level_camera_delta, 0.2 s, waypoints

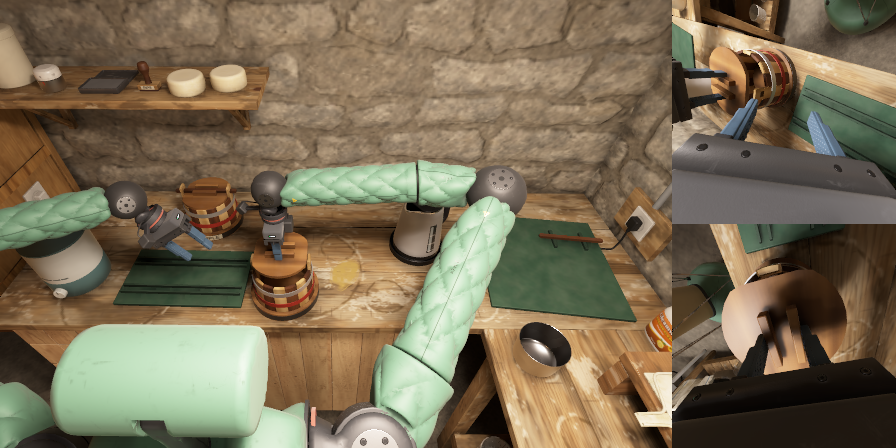R -158 766 684, 0 100 0, 0 0 100, 45. L -363 727 647, 57 82 0, -82 57 0, 70. Base. Camera 1873, 0 70 71, 100 0 0

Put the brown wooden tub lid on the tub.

R500504500500500500490 L500500500 B500500500
